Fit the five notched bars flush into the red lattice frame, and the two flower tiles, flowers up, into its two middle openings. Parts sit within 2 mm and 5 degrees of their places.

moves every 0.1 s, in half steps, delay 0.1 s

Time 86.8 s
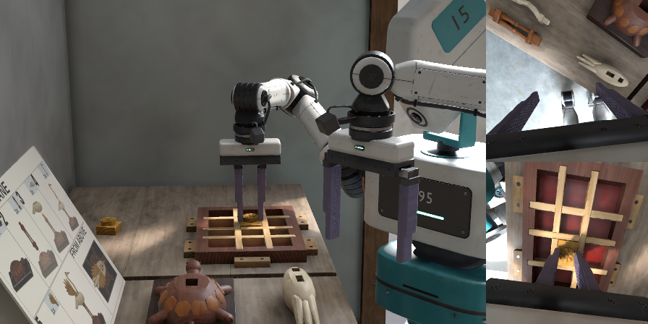C514 R505632655500600501400500498032e534575723 L547604531500600500434500575128e620549518

hold
R500504500
hold
R500504500500500500513
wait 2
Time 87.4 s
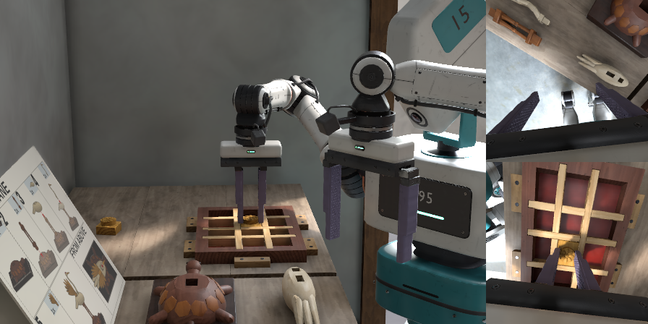C514 R505633655499600500400499498032e535575723 L547604531500600500434500575128e620549518

hold
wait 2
R502500501
R502490501
R498474500
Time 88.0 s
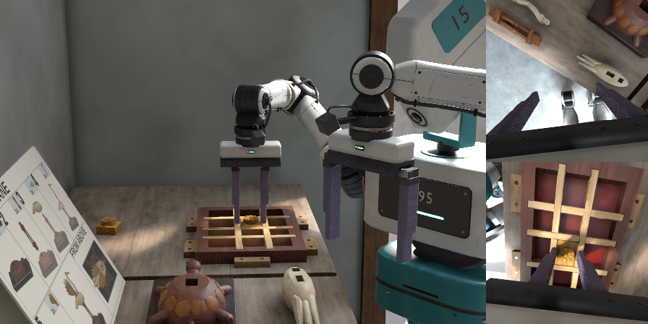C514 R505633655499600500400499498045e535575723 L547604531500600500434500575128e620549518

R476458502500502500500
R449452502500504500500
R422466502500506500500
R402484504500508500500
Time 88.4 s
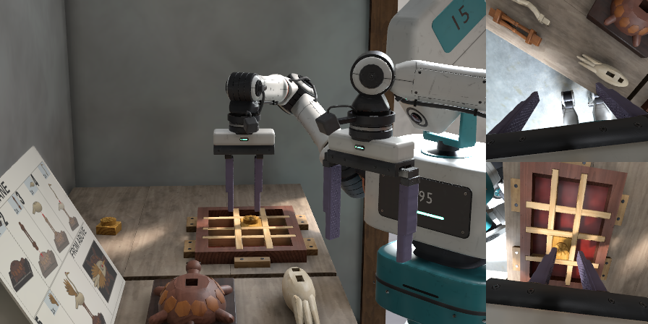C514 R499625656499600500400499499045e532573721 L547604531500600500434500575128e620549518

R393496507500508500500
R390500505500508500500
R388502505500508502500
R388502505500508502500
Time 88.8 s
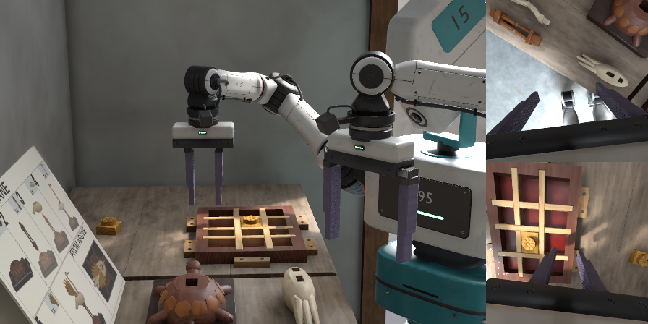C514 R477623656501600500400501505045e522572714 L547604531500600500434500575128e620549518

R386500506500508502500
R386500504501508504500
R388500505501508504500
R390500505499508504500
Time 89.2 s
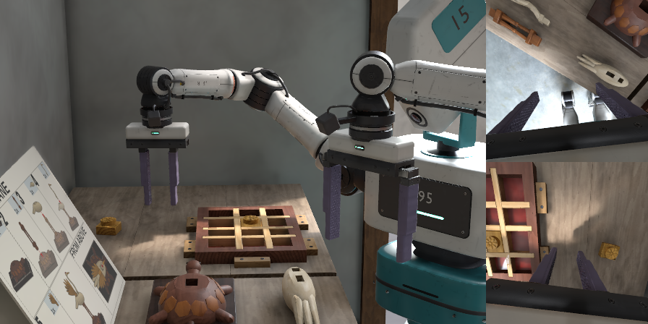C514 R453623658501600500401501511045e511567702 L547604531500600500434500575128e620549518

R396506504499506504500
R408510503501506504500
R437514502
R465516500
